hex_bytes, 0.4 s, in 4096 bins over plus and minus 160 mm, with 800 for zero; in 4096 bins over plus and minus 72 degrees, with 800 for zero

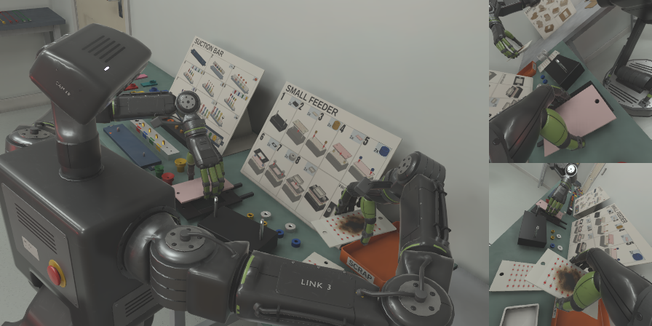R 259 619 826, -9 100 2, -38 -5 92, 79, tips 15 3 125, 20 97 127, 4 96 125, -12 96 121, -28 95 107. L -88 719 1106, -4 100 -4, -56 1 83, 80, tips 14 0 124, 21 -95 125, 4 -95 125, -12 -95 122, -27 -91 108. Base. Camera 1563, 2 50 87, 100 -5 0

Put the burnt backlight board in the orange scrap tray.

3FD73C7F68008116B45718008008008008008008008008008008008008008008007FE7FB7FF80080080053F800800800800800800800800800800800800800800800800800800
